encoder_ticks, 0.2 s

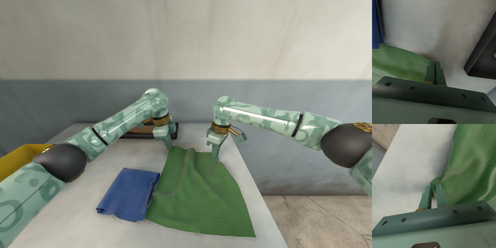R joints 108 23 -94 75 130 -106 29, 610 -124 854, -4 4 -100, -82 57 6, 13. L joints 94 13 -63 66 119 -124 -4, 634 72 878, -1 -16 -99, 100 -10 1, 2. Torso joints 188. Base. Head 0 32. Camera 226 0 1242, 85 0 -52, 0 -100 0
3278,2312,976,2896,3523,847,2380,13,3116,2200,1330,2794,3401,634,1999,2,188,0,0,2048,2048,2407

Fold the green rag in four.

3275,2309,975,2895,3527,846,2382,10,3116,2200,1330,2793,3400,634,1998,4,187,0,0,2048,2046,2407
